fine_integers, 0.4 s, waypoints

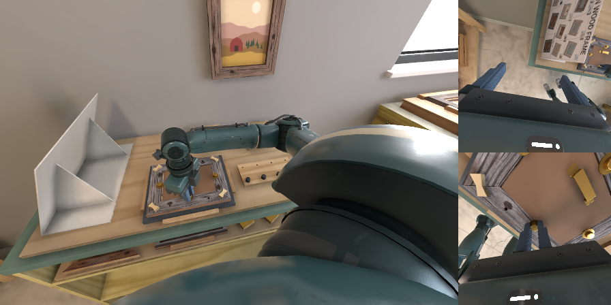R 401 -192 58, 1 0 -100, 47 -88 1, 14. L 594 254 415, 29 -19 -94, -56 -83 -1, 110. Base. Head -45 42. Camera 86 -58 522, 53 -53 -67, -71 -71 0
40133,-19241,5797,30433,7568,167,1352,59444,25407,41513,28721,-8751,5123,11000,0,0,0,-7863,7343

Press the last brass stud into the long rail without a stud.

39800,-19444,3488,30401,7575,-77,0,59640,25333,41375,28730,-8750,5090,11000,5,-22,2,-7841,7340
